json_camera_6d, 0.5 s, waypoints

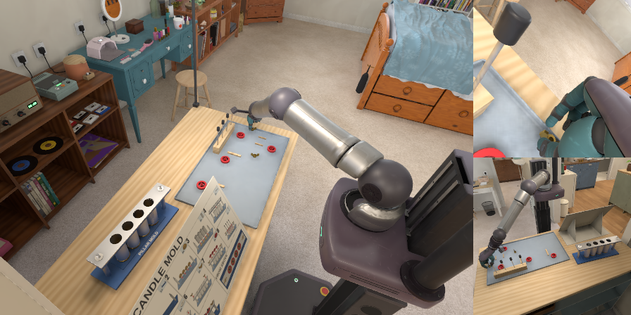R 70 -161 1411, -6 63 78, 8 -77 63, 6, tips 15 31 124, 15 62 125, 6 44 74, -10 40 66, -22 39 59. Base. Camera 891, 8 -71 -70
{"arm": {"position": [0.070, -0.161, 1.411], "rotation": [-0.995, -0.098, -0.001, 0.075, -0.773, 0.630], "gripper": 0.006, "thumb": [0.015, 0.031, 0.124], "index": [0.015, 0.062, 0.125], "middle": [0.006, 0.044, 0.074], "ring": [-0.010, 0.040, 0.066], "little": [-0.022, 0.039, 0.059]}, "base": [0.000, 0.000, 0.000]}

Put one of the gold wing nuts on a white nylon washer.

{"arm": {"position": [0.070, -0.161, 1.412], "rotation": [-0.995, -0.099, -0.001, 0.076, -0.773, 0.630], "gripper": 0.000, "thumb": [0.015, 0.035, 0.124], "index": [0.016, 0.058, 0.125], "middle": [0.006, 0.044, 0.074], "ring": [-0.010, 0.041, 0.066], "little": [-0.021, 0.039, 0.059]}, "base": [0.000, 0.000, 0.000]}
